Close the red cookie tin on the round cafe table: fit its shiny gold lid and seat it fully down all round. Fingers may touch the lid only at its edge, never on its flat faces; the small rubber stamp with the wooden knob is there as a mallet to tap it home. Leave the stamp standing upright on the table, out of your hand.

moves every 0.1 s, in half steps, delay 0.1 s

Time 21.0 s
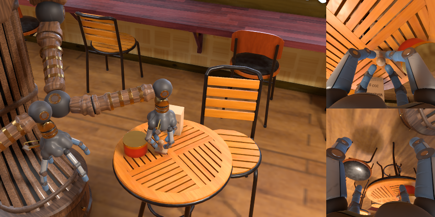C537 R406777519521598497560490579195t500390679i609500679m500609679r391500679e309733464 L500785569500600500419499441042t500531679i531500678m500469678r468500678e397722554

Lt500496498i494500498m500506498r505500498
Lt500488494i483500491m500517491r517500492
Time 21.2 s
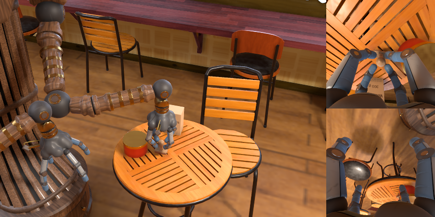C537 R406777519521598497560490579195t500390679i609500679m500609679r391500679e309733464 L500785569500600500419499441038t500529679i529500679m500471679r470500679e397722554

Lt500496500i496500500m500504500r504500500
Lt500493502i495500502m500505502r505500502
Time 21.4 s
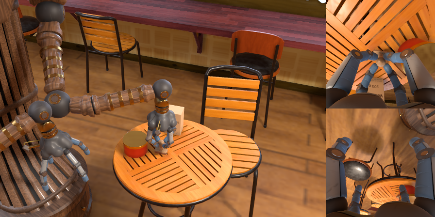C537 R406777519521598497560490579195t500390679i609500679m500609679r391500679e309733464 L500785569500600499419499441024t500523676i521500675m500479675r477500675e397722554

Lt500498499i496500498m500504498r504500498
Lt500487491i479500486m500522485r522500486
